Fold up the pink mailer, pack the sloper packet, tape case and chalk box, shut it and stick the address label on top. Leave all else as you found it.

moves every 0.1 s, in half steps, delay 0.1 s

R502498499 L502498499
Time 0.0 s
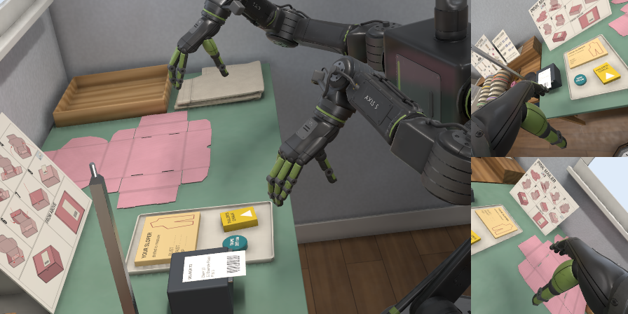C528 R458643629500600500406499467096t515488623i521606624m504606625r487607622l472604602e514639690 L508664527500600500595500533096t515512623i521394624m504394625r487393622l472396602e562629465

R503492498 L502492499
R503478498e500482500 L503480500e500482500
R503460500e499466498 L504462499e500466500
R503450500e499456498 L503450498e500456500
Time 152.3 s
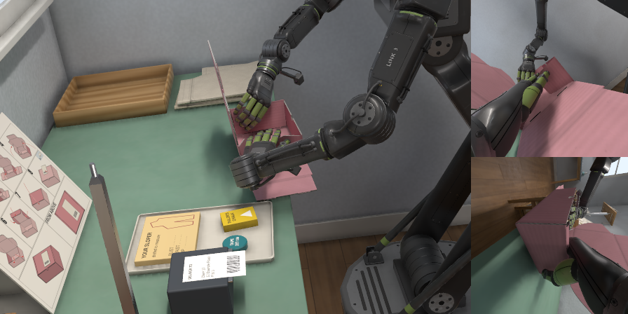C528 R477698683430571490515500401022t515537625i521578625m504571626r487566622l472560610e551640767 L492708629511583554481555419030t555396574i527355595m504347602r483355598l460377585e547655569

R501490502t501512495i500493499m500495498r500502500l501511499 Li501506506
R500490500t503528486i500484497m501490497 Li501506507
Rt505539475i500477494m501485495r500500499
Rm501486495r501497499 Lt500500501i500505505l500501501
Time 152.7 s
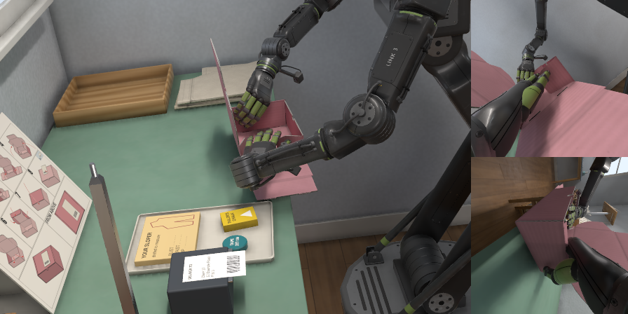C528 R477697684430571490514501401007t515546622i521569624m504568625r487568622l473569609e551640768 L493708629511583554481555419030t557397574i528357597m504347602r483355598l460377585e547655569

Rt505532480i499486496m500487495r501494498l500498500 Lt499500501
Rt505531481i499486496l500498500 Lt498499501
R504496495m500487495 Lt499500500
Rt506532479l500498500
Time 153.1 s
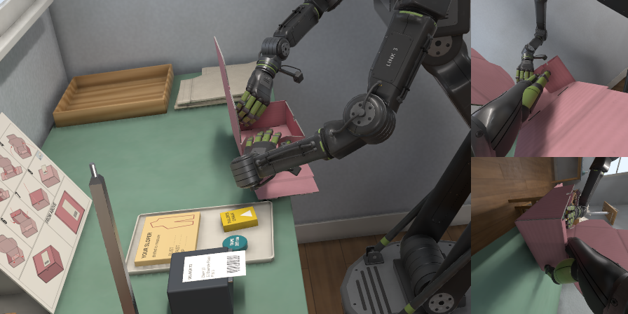C528 R477697684430571491514501401003t515547621i521566624m504566624r488566621l473568609e551640768 L493708629511583554481555419029t558397574i527359599m504347602r483355598l460377585e547655569

R502502496t505527484i500489497m500488496r500496499 Li499503502
R504512495t504522489i500492498m500490497r500497499 Lt498500501i499502502
R505522496t503517492i500495499m500492498 Lt497499501i499503502
R506532498t503515493i499497499r500498499 Lt498499501i500502502
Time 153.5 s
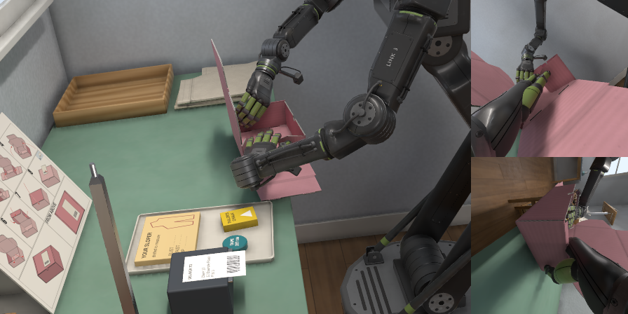C528 R477698683430571490514500401004t515547622i521566624m504566625r488567621l473567609e551640767 L493709629511584554481555419028t556397574i526360600m504347602r483355598l460378586e547655569

R507534502t503513494i500498500m500493498 Lt500499500i500501501
Rm500496499r500499500 Li501500500l499499499
Rt503514494i500499500m500497499 Lt501500499i501500500
Rt503513495 Lt499499500i502499500
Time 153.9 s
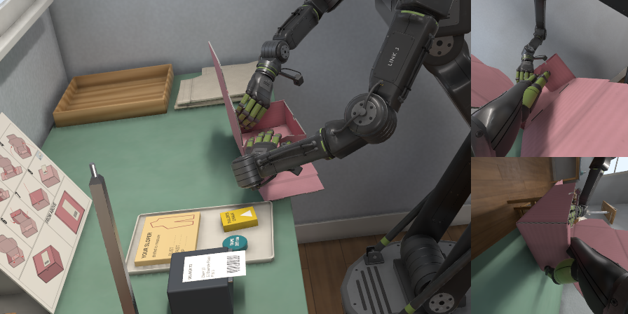C528 R477699683431572490514499401005t514545622i521565624m504565625r487567621l473567609e550640766 L493709629510584553481554418028t556397575i526360600m504347602r483355598l460377585e547655569

R505532504t503512495 Lt499500500
Ri500500499 Lt500500499i501499500
Lt498499500i501499499
R505530504t505519491i500495499m501495498r500497500 Li501498498
R505526504t507532481i500488497m501491497r501496499l500499500 Lt499499500
